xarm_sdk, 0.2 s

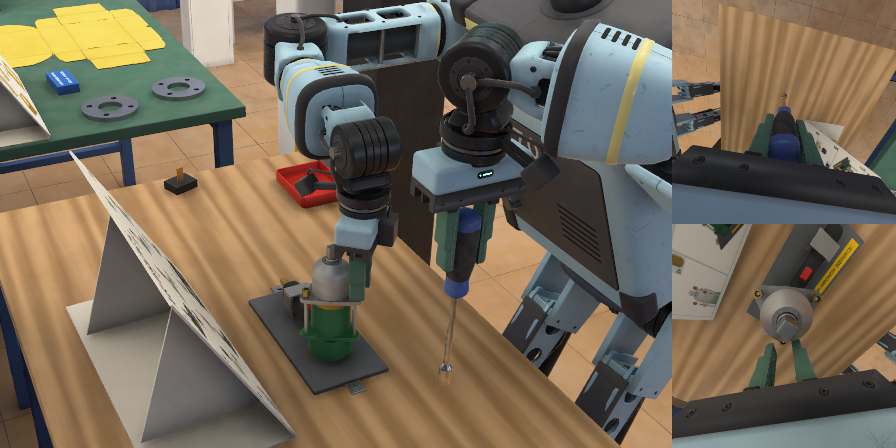R 426 39 143, 0 0 -100, -67 -75 0, 23. L 437 273 334, 1 0 -100, 100 -1 1, 29. Base. Camera 925 925 849, -39 -76 -51, -89 45 2
right.set_servo_cartesian([426.2, 39.0, 143.0, 179.9, 0.0, -41.8])
right.set_gripper_position(175)
left.set_servo_cartesian([436.8, 273.1, 333.6, 179.6, 0.3, 89.2])
left.set_gripper_position(223)
base.move(0.0, 0.0, 0.0)

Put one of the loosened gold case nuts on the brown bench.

right.set_servo_cartesian([425.4, 38.5, 133.0, 179.8, 0.2, -41.5])
right.set_gripper_position(0)
left.set_servo_cartesian([436.6, 272.9, 333.8, 179.6, 0.3, 89.2])
left.set_gripper_position(0)
